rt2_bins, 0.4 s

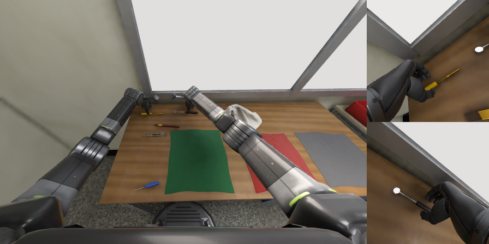R 676 -37 879, 0 0 -100, 100 -8 0, 34, tips 15 22 124, 21 71 125, 4 71 125, -12 72 122, -28 74 109. L 663 228 881, 0 0 -100, -100 -2 0, 34, tips 15 -23 124, 21 -71 125, 4 -71 125, -12 -72 122, -27 -74 109. Base. Head 0 49. Camera 76 1 1444, 65 0 -76, 0 -100 0

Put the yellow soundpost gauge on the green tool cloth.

0 128 129 123 128 128 128 165 128 128 128 128 128 128 128 128 128 128 128 128 128 128 128 128 128 122 128 128 128 166 128 128 128 128 128 128 128 128 128 128 128 128 128 128 128 128 128 128 128 128
